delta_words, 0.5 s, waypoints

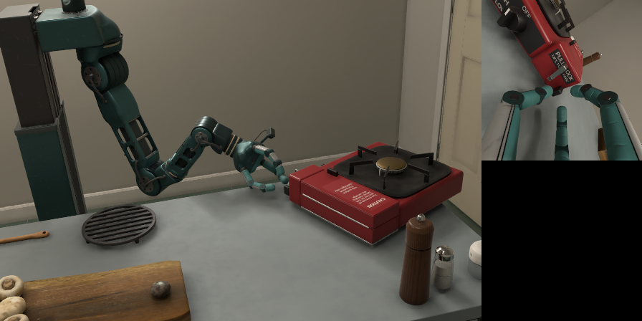R 53 632 1217, 62 25 -74, -58 -49 -65, 36, tips 0 -26 152, 22 13 152, -23 13 153. Camera 1547, -3 43 90, 100 7 0

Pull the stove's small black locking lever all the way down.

R right 18 down 14 near 21 tipnear 3 tipright 3 open 1t500500500i500500500m500500500
